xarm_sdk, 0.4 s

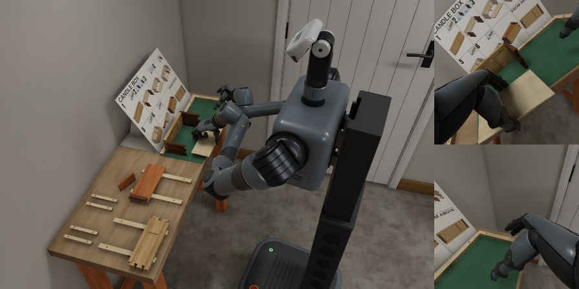R 551 -375 72, 66 9 -74, 23 -97 8, 90, tips 16 -7 124, 28 100 125, 6 100 125, -13 41 67. L 497 -147 29, 2 1 -100, -99 -11 -2, 76, tips 15 -1 124, 28 -94 126, 6 -93 124, -14 -43 57. Base. Camera -102 900 1162, 34 -64 -70, -90 -44 -3
right.set_servo_cartesian([551.0, -374.7, 72.4, 173.8, -41.7, 17.3])
right.set_gripper_position(794)
right.move_thumb(16.2, -6.5, 123.7)
right.move_index(28.4, 99.8, 125.1)
right.move_middle(5.6, 99.6, 124.6)
right.move_ring(-13.1, 40.5, 66.6)
left.set_servo_cartesian([497.0, -147.0, 28.6, -178.8, 0.3, -83.4])
left.set_gripper_position(673)
left.move_thumb(15.4, -0.6, 124.0)
left.move_index(27.8, -93.8, 126.4)
left.move_middle(5.6, -92.5, 124.5)
left.move_ring(-13.6, -43.2, 56.6)
base.move(0.0, 0.0, 0.0)

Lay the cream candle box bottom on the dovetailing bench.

right.set_servo_cartesian([550.7, -373.9, 72.2, 173.7, -41.7, 17.3])
right.move_thumb(16.3, -6.5, 123.7)
right.move_index(28.2, 99.7, 125.1)
right.move_middle(5.6, 99.8, 124.6)
right.move_ring(-13.3, 40.5, 66.7)
left.set_servo_cartesian([507.2, -145.7, 26.2, -178.7, -0.2, -83.4])
left.set_gripper_position(541)
left.move_thumb(15.6, -18.6, 124.4)
left.move_index(27.9, -90.3, 126.8)
left.move_middle(5.6, -77.5, 123.5)
left.move_ring(-13.5, -43.3, 56.6)
